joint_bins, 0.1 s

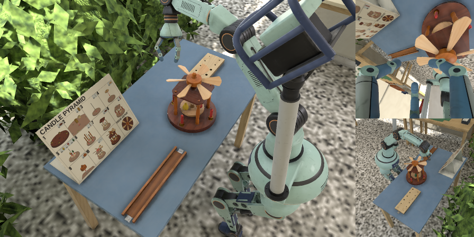R joints 12 32 50 25 109 139, 510 -11 356, -28 43 -86, -84 -54 1, 66, tips 0 -41 146, 35 21 147, -35 20 147. Torso joints 195. Base. Camera -83 868 1186, 35 -55 -76, -84 -54 1

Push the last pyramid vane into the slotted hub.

done
